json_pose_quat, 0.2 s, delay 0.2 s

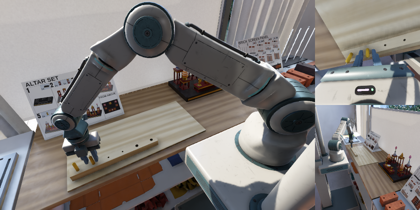R 347 529 70, 0 0 -100, -17 -99 0, 26. Base. Camera -99 413 587, 74 -30 -60, -41 -91 -6
{"arm": {"position": [0.347, 0.529, 0.070], "rotation": [0.001, 0.996, -0.085, 0.001], "gripper": 0.026}, "base": [0.000, 0.000, 0.000]}

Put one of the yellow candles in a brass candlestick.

{"arm": {"position": [0.347, 0.529, 0.069], "rotation": [0.000, 0.996, -0.085, 0.000], "gripper": 0.022}}
